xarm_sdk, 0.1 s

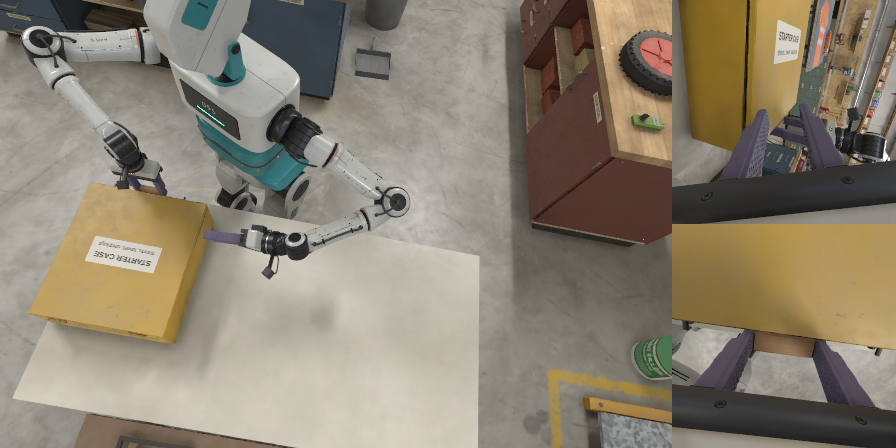R 356 -118 130, -3 -2 -100, 47 -88 0, 70. L 365 174 214, 41 -86 -30, 38 -14 91, 39. Base. Camera 586 634 1330, -39 -17 -90, -60 79 11
right.set_servo_cartesian([355.7, -118.5, 130.3, 180.0, 1.9, 28.0])
right.set_gripper_position(464)
left.set_servo_cartesian([365.1, 174.2, 214.1, 108.4, 15.8, 30.6])
left.set_gripper_position(256)
base.move(0.0, 0.0, 0.0)

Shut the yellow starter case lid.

right.set_servo_cartesian([355.0, -116.4, 128.3, 180.4, 2.2, 28.5])
right.set_gripper_position(385)
left.set_servo_cartesian([364.8, 174.5, 214.2, 108.3, 15.8, 30.5])
